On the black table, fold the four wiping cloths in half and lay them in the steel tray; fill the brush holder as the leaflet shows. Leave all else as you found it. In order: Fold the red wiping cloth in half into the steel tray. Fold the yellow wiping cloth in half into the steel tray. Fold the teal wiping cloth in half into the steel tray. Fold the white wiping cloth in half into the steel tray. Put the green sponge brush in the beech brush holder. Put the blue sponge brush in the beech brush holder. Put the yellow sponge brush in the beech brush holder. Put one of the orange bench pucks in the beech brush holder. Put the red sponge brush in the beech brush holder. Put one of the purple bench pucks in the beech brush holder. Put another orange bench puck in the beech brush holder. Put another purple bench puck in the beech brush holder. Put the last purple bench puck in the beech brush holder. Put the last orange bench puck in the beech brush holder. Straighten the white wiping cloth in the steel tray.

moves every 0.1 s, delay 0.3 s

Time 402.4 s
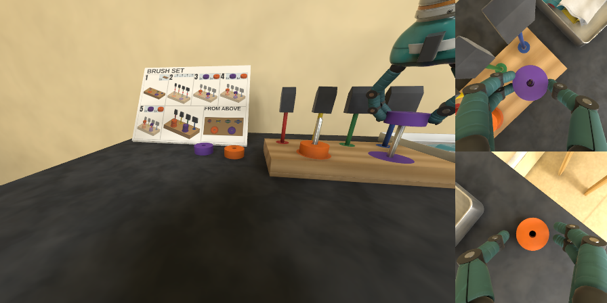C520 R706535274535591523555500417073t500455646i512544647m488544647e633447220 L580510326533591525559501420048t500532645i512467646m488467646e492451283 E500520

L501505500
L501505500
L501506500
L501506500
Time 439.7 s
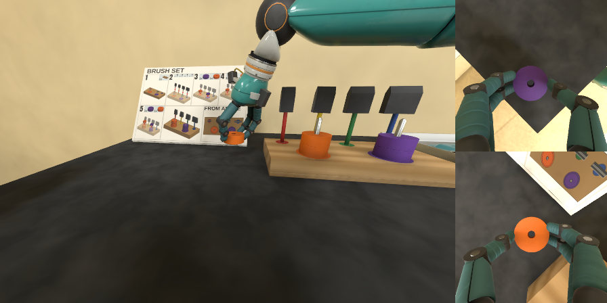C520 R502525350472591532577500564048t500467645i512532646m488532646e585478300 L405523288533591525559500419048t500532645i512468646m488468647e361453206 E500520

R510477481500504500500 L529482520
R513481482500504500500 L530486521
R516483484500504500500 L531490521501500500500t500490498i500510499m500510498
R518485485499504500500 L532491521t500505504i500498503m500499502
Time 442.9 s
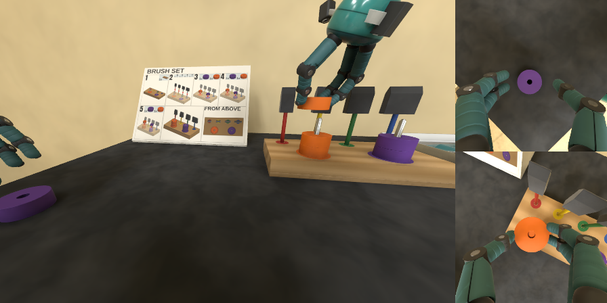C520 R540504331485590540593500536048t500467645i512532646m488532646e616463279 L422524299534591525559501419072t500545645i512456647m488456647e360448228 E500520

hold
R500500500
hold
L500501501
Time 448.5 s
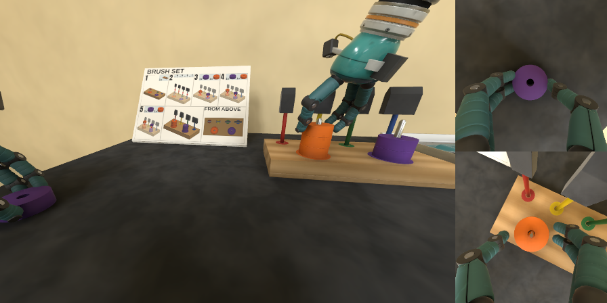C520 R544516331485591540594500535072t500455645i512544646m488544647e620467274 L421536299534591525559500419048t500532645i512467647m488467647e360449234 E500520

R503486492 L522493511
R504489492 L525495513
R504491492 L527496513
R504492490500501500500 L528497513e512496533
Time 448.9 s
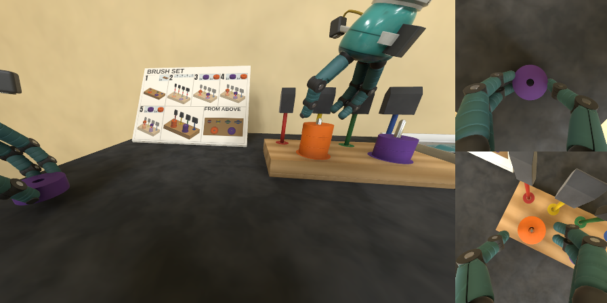C520 R545508329485590540594500535072t500455645i512544646m488544647e621463272 L428530303534591525559500419048t500532645i512467647m488467647e361449241 E500520

R506492490e506490490 L527497513e513495532
R509493491499501500500 L528496512
R512494492500502500500 L528497510
R516496492500502500500 L529497510
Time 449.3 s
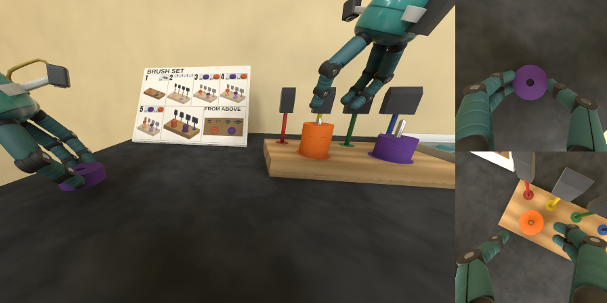C520 R547504325485590540594500534072t500455645i512544646m488544647e622461270 L439529308534591525559499419048t500532645i512467647m488467647e364448252 E500520

R519496492500503500500 L530496509501500500500
R520497492499503500500 L530496508
R521497492500503500500 L529496508
R521497492500504500500 L529497508e524496526
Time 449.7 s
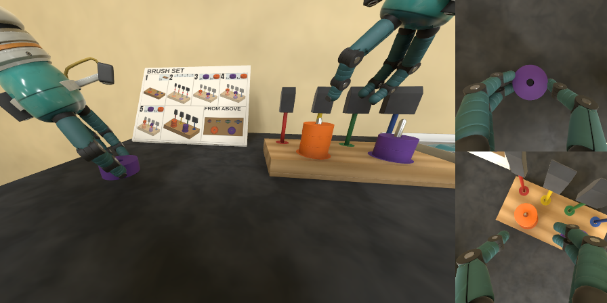C520 R552501322486590540595500532072t500455645i512544646m488544647e626457263 L451527313534591525559499419048t500532645i512467647m488467647e371447265 E500520

R521497493500504500500 L530496507
R522498493500504500500 L530495507
R522498492500504500500 L529495507
R522498492500504500500 L528493505
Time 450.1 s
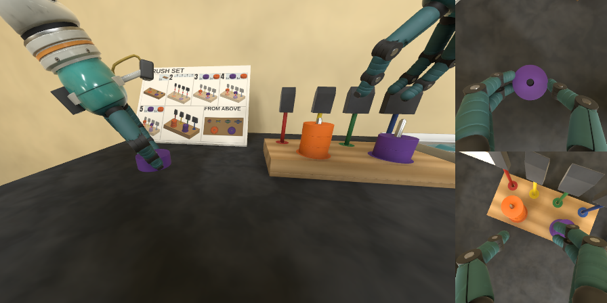C520 R561500318488590541596500527072t500455645i512544646m488544647e630452253 L464526316534591525559500419048t500532645i512467647m488467647e380446277 E500520

R522498493500503500500 L528491504
R522499492499503500500 L529490503
R522499492499504500500 L528489502e526491513
R521499493500504500500 L528487502
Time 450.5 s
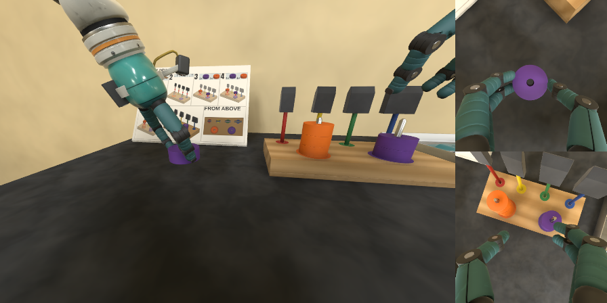C520 R572499314491590542598500521072t500455645i512544646m488544647e632445237 L478523319534591525559500419048t500532645i512467647m488467647e393445288 E500520

R521499493500504500500 L528486501
R522499492500504500500 L527487500
R522499492500504500500 L527487500
R522499493500504500500 L528486500501500500500
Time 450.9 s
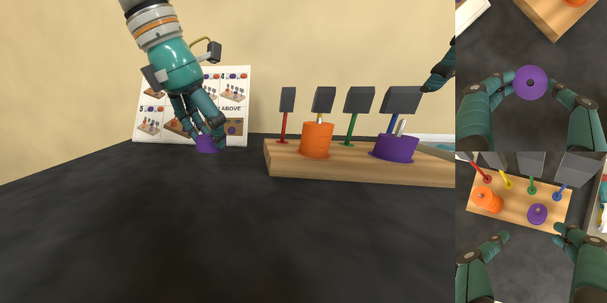C520 R580498312493591542599500516072t500455645i512544646m488544647e631441229 L490519320534591525559500419048t500532645i512467647m488467647e401442292 E500520

R522499493500504500500e496495481 L528487501
R522499493500505500500 L528488500
R521499493500505500500 L528488500
R521500493500504500500 L528489500e528491503
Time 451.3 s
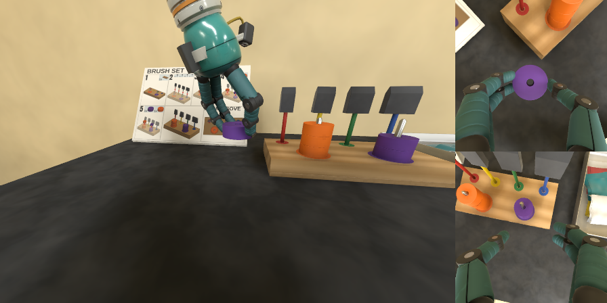C520 R590498308495591542600500510072t500455645i512544646m488544647e629436219 L502513321534591525559500419048t500532645i512467647m488467647e411440296 E500520

R521499493500504500500 L529490499e529491502
R521499493500505500500 L530491499e529497503
R521499494500505500500 L530492499e528500503
R521499494500505500500 L529492499e529497501
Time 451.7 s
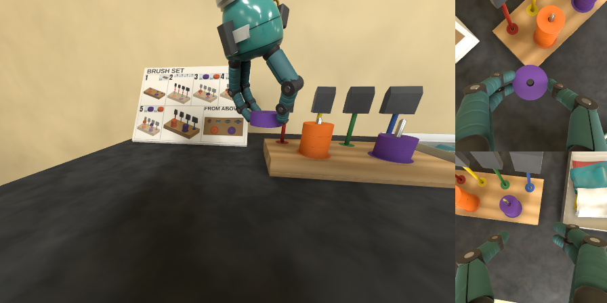C520 R600498305498591542600500503072t500455645i512544646m488544647e627434211 L514508321534591525559500419048t500532645i512467647m488467647e423437299 E500520

R521499494500505500500 L529492499e529497500
R521500494500504499500 L530492499
R519501494499504499500 L530495499
R519499494500504500500 L530494500
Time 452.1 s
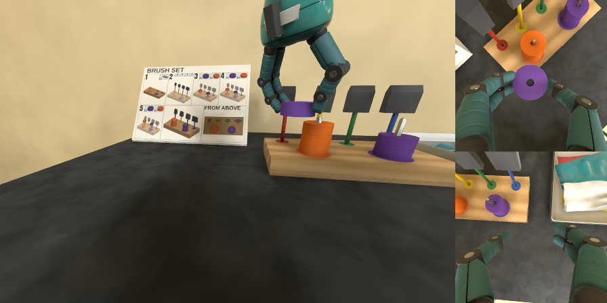C520 R609497302501591542600501496072t500455645i512544646m488544647e624432205 L527503320534591525559500419048t500532645i512467647m488467647e436435300 E500520

R518499495500504500500 L530495500501499500500
R516500496500504500500 L530497500
R516500496500503500500 L530499501
R515500496500503500500e498503495 L530499502
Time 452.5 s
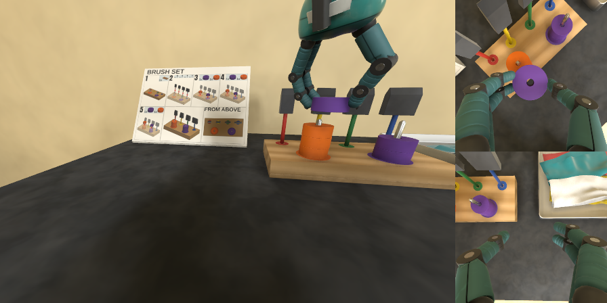C520 R618498299504591542599500489072t500455645i512544646m488544647e623431201 L540502320534591525559500419048t500532645i512467647m488467647e448436299 E500520

R514500497500503500500 L530499503
R514500497500502500500 L530500503
R514499497500502500500 L531500503
R513500496500502500500 L530503504
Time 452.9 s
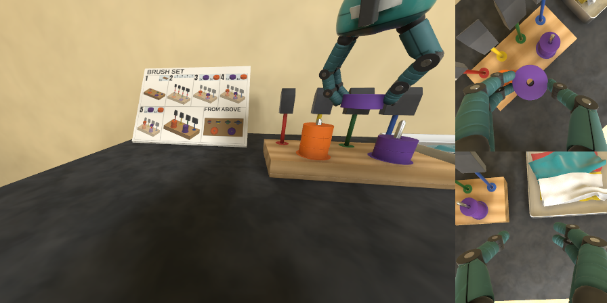C520 R625497298506591542599500484072t500455645i512544646m488544647e622431199 L554501320534591525560500420048t500532645i512467647m488467647e462439297 E500520

R513500497500502500500 L528505505
R511500498 L527507507
R510500498 L526509508501501500500
R508500498 L521508507
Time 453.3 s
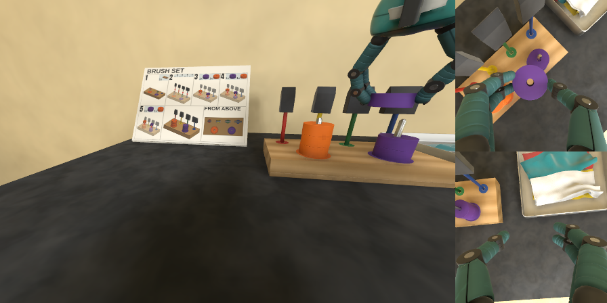C520 R631497296508591541598501481072t500455645i512544646m488544647e621431198 L567501322534591525560500420048t500532645i512467647m488467647e475443293 E500520

R505500499500501500500 L514506505
L507503503
R501500500
hold
